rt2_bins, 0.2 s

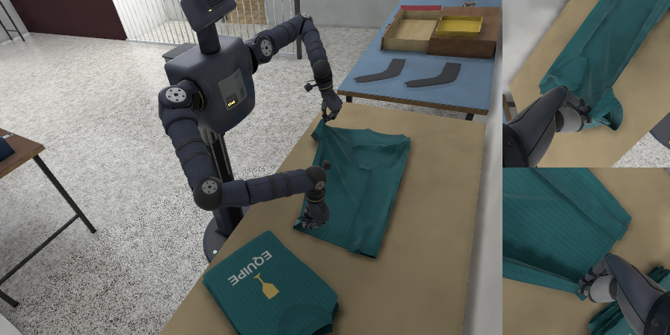R 489 -138 60, -61 -7 -79, 78 9 -61, 0, tips 15 38 125, 21 52 126, 4 51 125, -12 47 122, -28 49 109. L 321 324 141, -35 5 -93, -93 12 36, 0, tips 14 -46 124, 23 -55 127, 5 -47 124, -13 -47 122, -28 -49 109. Base. Camera 858 -744 942, -52 54 -66, 79 59 -15

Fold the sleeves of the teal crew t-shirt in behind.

0 128 128 128 128 128 128 255 128 128 128 128 128 128 128 128 128 128 128 128 128 128 128 129 128 130 128 128 128 255 128 128 128 128 128 128 128 128 128 128 128 128 128 128 128 128 128 128
